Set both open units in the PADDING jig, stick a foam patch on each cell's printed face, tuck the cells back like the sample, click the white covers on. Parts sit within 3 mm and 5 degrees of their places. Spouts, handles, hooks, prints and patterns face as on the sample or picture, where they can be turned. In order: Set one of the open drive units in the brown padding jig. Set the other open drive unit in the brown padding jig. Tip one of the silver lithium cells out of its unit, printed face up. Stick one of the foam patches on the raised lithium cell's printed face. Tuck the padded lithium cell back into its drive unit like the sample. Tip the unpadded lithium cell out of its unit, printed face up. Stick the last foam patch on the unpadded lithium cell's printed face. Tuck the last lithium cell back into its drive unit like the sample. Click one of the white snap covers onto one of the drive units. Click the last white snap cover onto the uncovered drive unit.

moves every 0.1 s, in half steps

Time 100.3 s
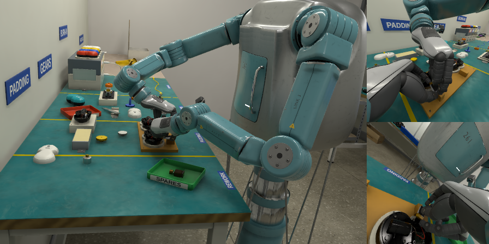C518 R493593508522597496596478483000t516542623i515568626m506545563e492534569 L491596505509573568599502484017t515475625i515431626m506456567e561569416

Ri502503500
Ri502503500
Ri502503500
Ri502503500
Ri502503500
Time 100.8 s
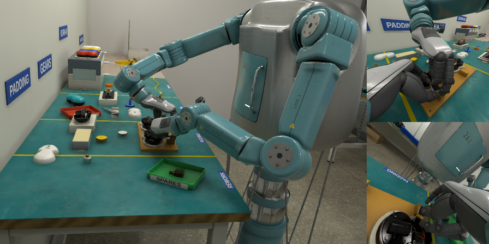C518 R493593508522597496596478483002t516542623i517573626m506545563e492534569 L491596505509573568599502484017t515475625i515431626m506456567e561569416

Ri502504500
Ri502504500
Ri502504500
Ri502504500
Ri502504500
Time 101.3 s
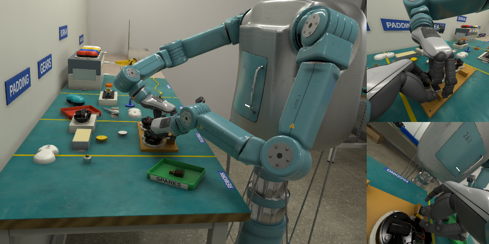C518 R493593508522597496596478483005t516542623i520579626m506545563e492534569 L491596505509573568599502484017t515475625i515431626m506456567e561569416

Ri501504500
hold
Ri500502500
hold
R500500500
R502496499
R509496498
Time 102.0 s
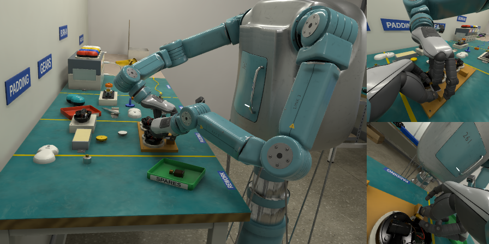C518 R493592508522597496596477483007t516541623i521583626m506545563e492533569 L491596505509573568599502484016t515475625i515431626m506456567e561569416

R513496498
R511504497
R506508500
R502504501 L500500500499500502500
R501496504 L500498500499502504500
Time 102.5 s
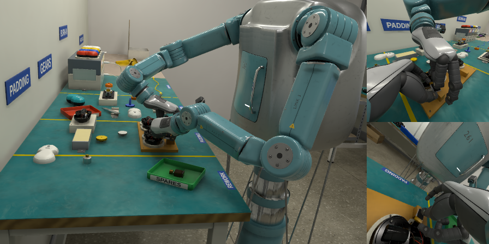C518 R495592508522598496596478483007t515541623i521583626m506545563e492534570 L491596505509573567599503484017t515475625i515431626m506456567e561569416

R496482513498498499500 L498492499493510508500
R488470528492494498500e494480525 L494486500485522514500
R467468553481484494500 L488486505476534518500
R449474574471476491500 L486488506470540518500
R445488578467474490500 L483490507465544519500
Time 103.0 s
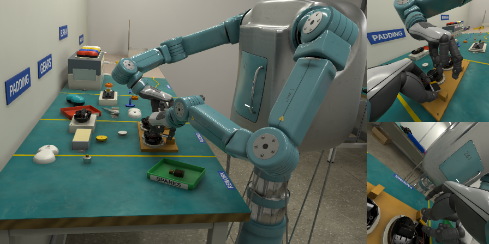C518 R491587516525596488596474493007t515541623i521583626m506545563e492530577 L489594505512583555593510465016t515475625i515431626m506456567e550564413

R455500566471476491500 L486490506465546519500
R474504538483484495500 L486490506465544519500
L488490507467544519500
L491492508472544525500
R500500500 L496496507476544530500
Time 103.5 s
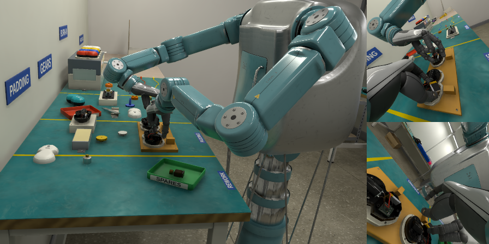C518 R483586527532592476595469511007t515541623i521583626m506545563e492531578 L486591506509598519566508425016t515475625i515431626m506456567e533553415

L500498506480544534500
L500498506481544534500
L500498506481544534500
L500500506483544535500
L500500506485540531500
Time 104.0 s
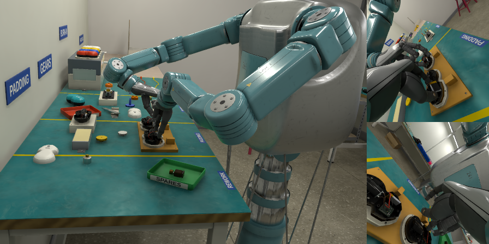C518 R483586527532592476595470511007t515541623i521583626m506545563e492530578 L485591506485599504532509406016t515475625i515431626m506456567e527547416

L501500504486532525500
L499498502494518515500
L500500500
L500500500500500500500
hold
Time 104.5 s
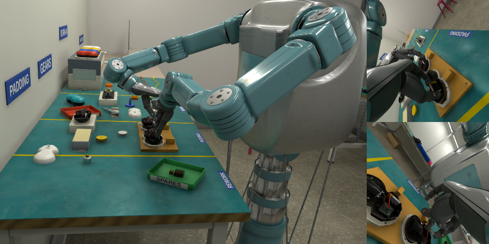C518 R483586527532592477595470511007t515541623i521583626m506545563e492530578 L484591507470595501512505401016t515475625i515431626m506456567e525545416

L500500500
hold
hold
L499502502494502507500
L498504506490504514500
L500504508489504516500
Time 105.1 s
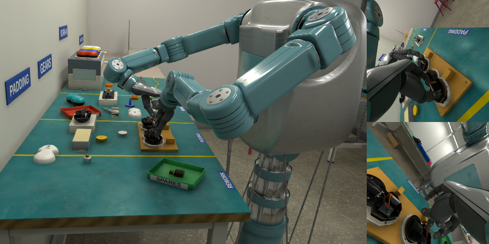C518 R483586527532592477595470511007t515541623i521583626m506545563e492530578 L484591507466594498511501401016t515475625i515431626m506456567e525545417

L500506506489504516500
L503506503492502521500
L506504502495500524500
L508502500496500526500
L508504500494500527500
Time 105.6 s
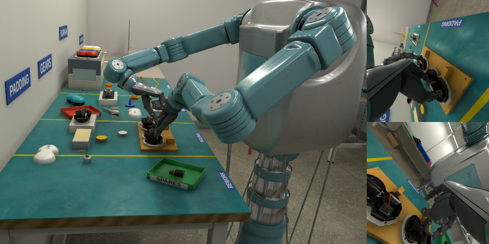C518 R483586527532592476595470511007t515541623i521583626m506545563e492530578 L484592508448585492510497401016t515475625i515431626m506456567e527548418

L508506500494500527500t500491498i501509498
L510506501496500528500t500490497i501510498m500499499
L508506500496500526500t500488497i501511498m500499498
L508508500495500524500t501488497i502512497m500500497e518518503
L506510500496500520500t501487497i502513497m500500498e513514504
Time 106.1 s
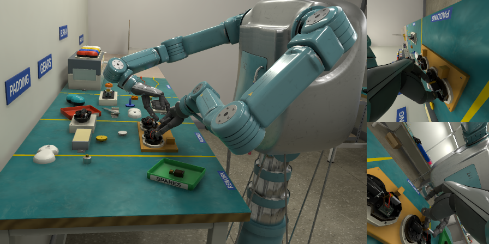C518 R483586527532592476595470511007t515541623i521583626m506545563e492530578 L485592508429570489511495401016t515475625i515431626m507455565e532554419

L506512500496500513500m500500498
L502512499498500508500m500499499
L501512498
L501512498
hold
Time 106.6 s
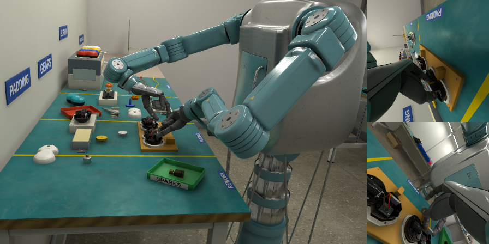C518 R483586527532592476595470511007t515541623i521583626m506545563e492531578 L486594508424564488511495401016t514475624i515432625m507455563e535556419

hold
hold
hold
hold
L500500500500500500500
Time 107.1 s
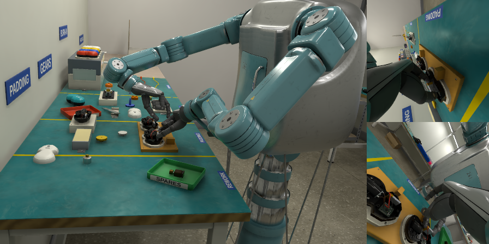C518 R483586527532592476595470511007t515541623i521583626m506545563e492530578 L486594508424564488511495401016t514475624i515432625m507455563e535556419

hold
hold
hold
hold
Lt501492498i501508498m500501502
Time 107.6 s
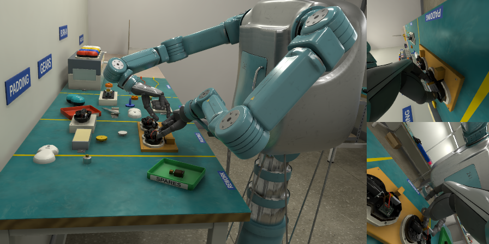C518 R483586527532592476595470511007t515541623i521583626m506545563e492530578 L486594508424564488511495401016t514475624i515432625m507455563e535557419

Lt501500499i501499499m500501506
Lt501506500i501494500m500501510
Lt501507500i500493500
Lt501507500i500494500m500500506
Lt500503500i500497500
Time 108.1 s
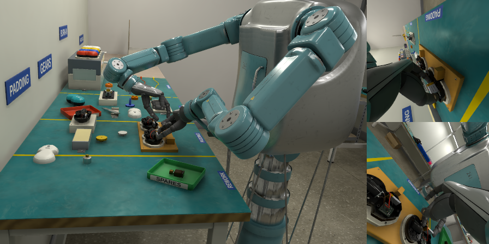C518 R483586527532592476595470511007t515541623i521583626m506545563e492531578 L486594508424564488511495401026t515481624i515425625m507456573e535556419

hold
Li500501500
L498502499
L498502499499500498500
L499490498
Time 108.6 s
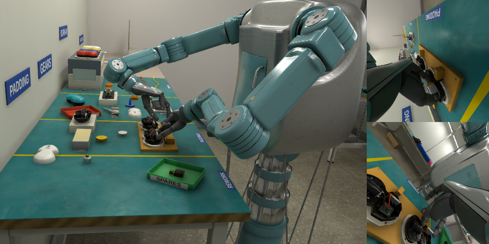C518 R483586527532592476595470511007t515541623i521583626m506545563e492530578 L486594508425565488511494401027t515482624i515425625m507456574e535556419

L501476498
L500462500
L500454500
L500468500
hold
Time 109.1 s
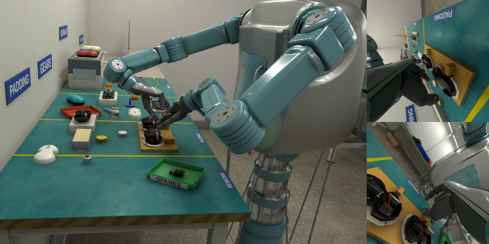C518 R483586527532592476595470511007t515541623i521583626m506545563e492530578 L486586508425565488511494401027t515482624i515425625m507456574e532554418

L500498500
hold
hold
hold
Rt500483502i494495500m500499511 L493500488500504500500
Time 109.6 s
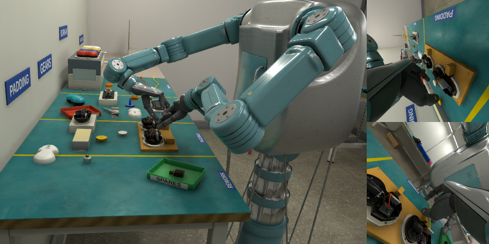C518 R483586527532592476595470511007t515541623i521583626m506544563e492531578 L486585508425565488511494401027t515482624i515425625m507456574e532554419

R500500500500502500500i494490500 L483502472500510500500
R501500498503506503500t500486501i496489500 L468502447500522500500
R504500495505514504500t500496500i499500500 L457502427500532500500
R505500491509528505500t500498500i500495500m500500501 L450500414500536500500
R508498488515540506500t500499500 L452500417500534500500
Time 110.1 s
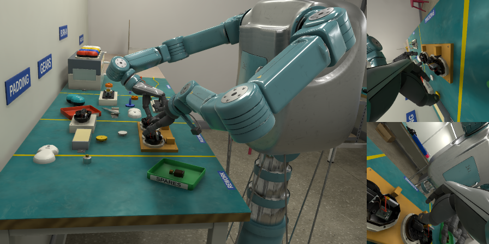C518 R484586525526594477596473495018t515525625i515573626m506543574e493531581 L476586492424565506486494401027t515482624i515425625m507456574e531540400

R510498486519548508500 L463498437500526500500
R513498485521552508500 L477498460501516498500
R513498485521554508500e517490549 L489498482
R511498483519556508500e517486547 L495500494500502500500
R511498483519556508500
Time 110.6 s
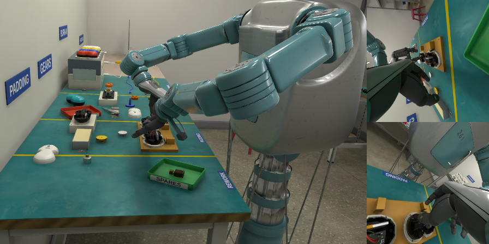C518 R486586521509599487583485446017t515525625i516570626m507543574e498529593 L472585484425565514476494403027t515482624i515425625m507456574e528527393

R511500483521554508500
R511502483521554508500
R511504483521556508500
R511506483521556508500
R510508482519554508500
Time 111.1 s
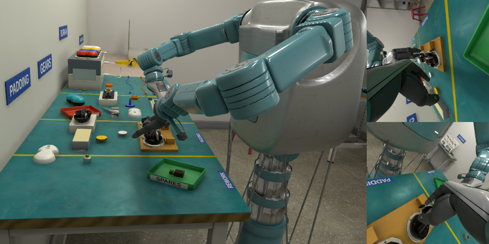C518 R489587518499600505547505412017t515524625i516570626m507543574e500526600 L472585484425565514476494403027t515482624i515425625m507456574e528527393

R510508482519550508500
R509508484517546507500
R506506487511534505500
R502504492507522504500e495496494
R502502499504512501500
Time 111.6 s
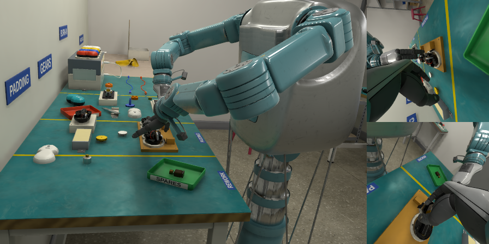C518 R490588515497599517517517403017t515524625i516570626m507543574e500526599 L472585484425565514476494403027t515482624i515425625m507456574e528527393

hold
R500500500500500500500
hold
hold
R502502499498500508500
R503506497493500517500
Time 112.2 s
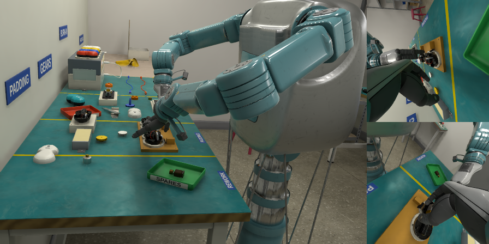C518 R490588515495599516516517403017t515524625i516570626m507543574e500526599 L472586484425565514476494403027t515482624i515425625m507456574e528527393

R506510495489502530500
R508510494484502541500
R511510491480502546500
R512512489479502548500
R508514488481502551500
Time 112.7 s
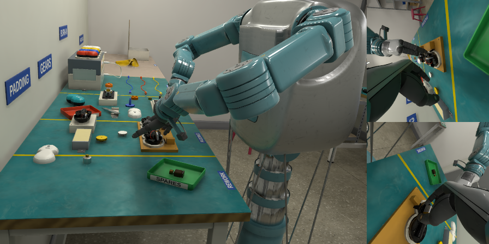C518 R491591512461592503510507401017t515524625i516570626m507543574e508533605 L472585484425565514476494403027t515482624i515425625m507456574e528527393

R508514488481502551500
R505514491484502541500
R504518495486502531500
R501520496492500519500
R501522498
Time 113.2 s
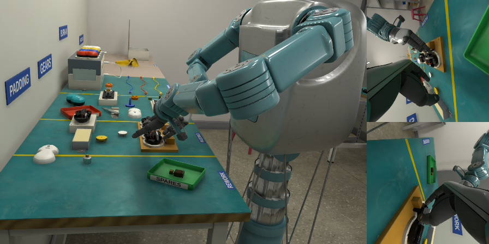C518 R492595509434575492508496400017t515524625i516570626m507543574e520544608 L472585484425565514476494403027t515482624i515425625m507456574e528527393

R498518499
R498514499
R500508500
R500506500
hold
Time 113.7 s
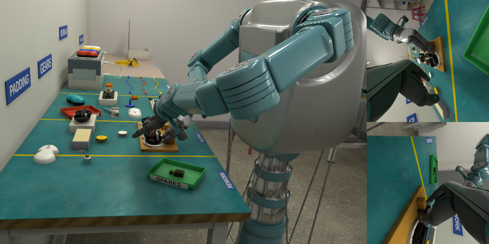C518 R492598509434574492508496400017t515524625i515569626m507543574e522546607 L472585484425565514476494403027t515482624i515425625m507456574e528527393

L500500500
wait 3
R499502502500498500500t500502500i500499500
R498502501498494499500t500506499i500495499m500500499
Rt501508498i501493498m500500497
Ri501493498
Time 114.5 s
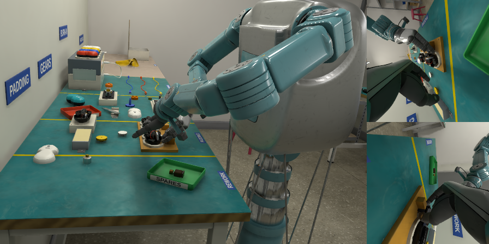C518 R491598509434574489511495401011t515529624i515566625m507543573e522545608 L472585484425565514476494403027t515482624i515425625m507456574e528527393

Ri501496499m500500497
Rt500501500m500500497
Ri500499500m500500497
Ri500498500m500500497
Rt500502500i500497500
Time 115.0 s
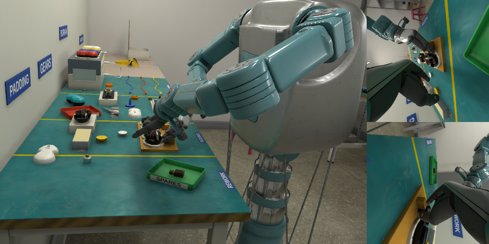C518 R491598509434574489511495401008t516531624i515565624m507543568e521545608 L472585484425565514476494403027t515482624i515425625m507456574e529527393

Rt500503500m500501498
Ri501496499m500501498
Rt500504499i501495499
Rt500504499m500500498
hold
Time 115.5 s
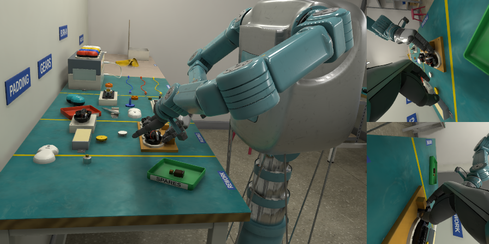C518 R492598509434574489511495401008t516531624i516564625m507544566e521545608 L472585484425565514476494403027t515482624i515425625m507456574e528527393

R498498499
R498496499
R498494499t500503500i500497500
R498490499t500501500i500499500m500500502
R498486499t500501500
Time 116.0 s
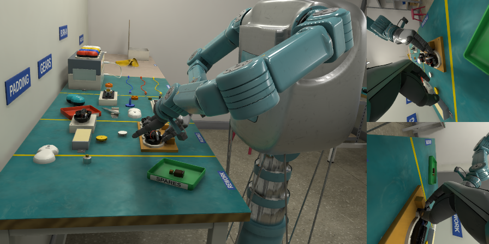C518 R491597509434574489510495401005t516533624i516561625m507544565e521544608 L472585484425565514476494403027t515482624i515425625m507456574e528527393

R498482499m500500503
R498480499t499497501i499503501m500500503
R500482500t500496501i499504501m499500505
R500486500i499504501
Rt500498500m500501504
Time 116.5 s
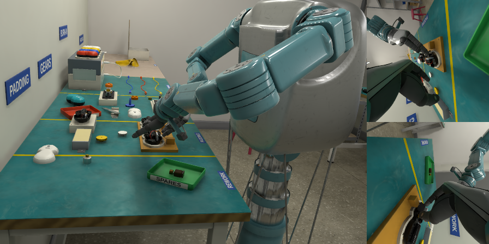C518 R491592509434574489511495401009t515530625i515565625m506544570e520542609 L472585484425565514476494403027t515482624i515425625m507456574e528527393

R500498500m500500502
Rm500500502
Rm500500502 L502500501499502502500t500496500i500503500
R500498500501500496500m500500502 L507498498497506503500t500491500i500509500
R499494498502502488500 L518498495491514508500t500488500i500511500
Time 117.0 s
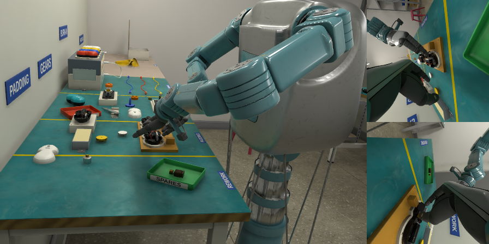C518 R491592509435575490510495401011t515529624i515566626m506544573e519542609 L473585484425564515475493404022t515479624i515428625m507456574e529526393

R497490495502504480500 L531496493483526514500t500489500i500511500
R498486491504506472500i500499500 L542494492478534518500t500497499i500503499m500500499
R498482491506506466500 L549492490472540523500t500501500i500501500m499500500
R498482491505506464500 L552492486470544524500t500498500i500502500
R498484493505506464500 L552492486470546524500t500497500i500504500m500500499
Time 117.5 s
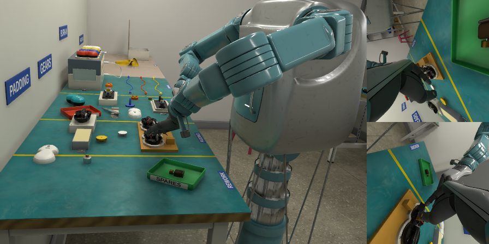C518 R491589508456589495505497400010t515529624i515565626m506544574e511536605 L484583482421554527450467420010t515471624i515437625m506456574e527514390

R498488491505506462500 L553492491470546524500t500501500i500499500m501500500
R498490491507506462500i500499499 L551492496470546524500t499500500i499500500m501500500
R497492491507508462500 L547492504470544524500t500495499i500504499m500500499
R497492491505508462500 L542492513470544524500t500498500i500501500m499500500
R498494493505506462500 L540490520470546524500t500497499i500503499
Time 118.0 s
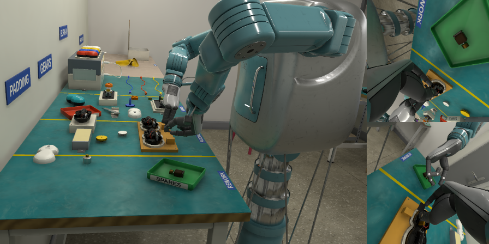C518 R492586506488599502498502400010t515529624i515564625m506544574e503531600 L497581483424546546436436458003t515467624i516440625m506456573e521500395

R498494493505506462500 L538490526470546524500t500502501i500498501
R498494493505508464500 L536492527472542523500t500499500i500501500
R497494491505508464500i499501501 L530494526475538520500t501494499i501505499m500500498
R498496491505506462500 L520496523481530515500t500500501i500499500m500500501
R498496493505506462500 L506502521487518509500t500502501m500500501
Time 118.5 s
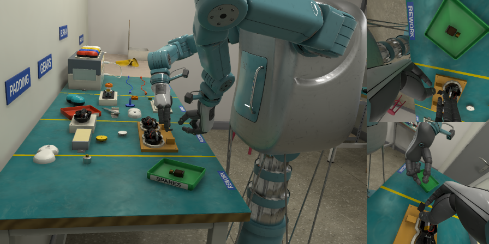C518 R493585504522597507494508401010t515529624i515565626m506544574e498530594 L505579490435545561442418499000t516464624i516443624m506456573e512488411

R496496493505506464500 L497506518494508505500i499496501
R497498491506506464500 L489508516
R498498491506506464500e488504471 L487510515500502500500
R500496494504506466500e491504474 L485510514
R497498495504506472500 L488508513500500500500e496514505
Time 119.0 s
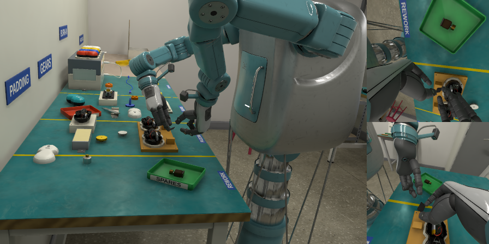C518 R493583502553584509492515402010t515529624i515565626m506544574e496531587 L503581494437545563444417504005t515468625i515439625m506456574e510488418

R499500496504504480500i500499499 L491506508e499518498
R501500496502502488500 L495504503e500514494
L498502501e500506494
hold
hold
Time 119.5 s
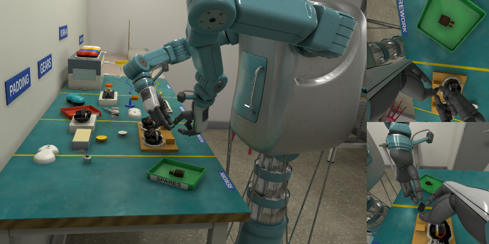C518 R493583501562578509492518402010t515529624i515564625m506544574e495532584 L502582495437545563444417503005t515468625i515439625m506456574e510491417

hold
hold
Ri500501501 L498502501501502498500
L493502502504504495500
L491502503506506493500
L490504505507506492500e501494496
